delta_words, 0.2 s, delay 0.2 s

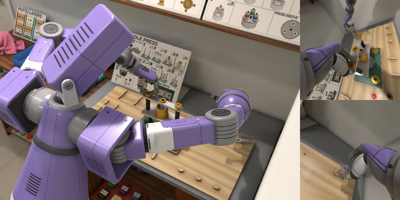R 369 953 994, 0 100 0, 53 0 85, 52, tips 15 14 124, 24 80 125, 6 80 125, -10 40 66. L -4 868 1059, 0 100 0, -100 0 -6, 22, tips 16 -28 124, 24 -65 125, 6 -66 125, -10 -43 56. Base. Camera 1100, 0 65 76, 100 -1 0

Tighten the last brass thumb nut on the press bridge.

R right 0 open 1t500500500i500500500m500501500r500500500 L right 1 cw 35 close 15t500484495i499508498m500507497r500500500 B500500500
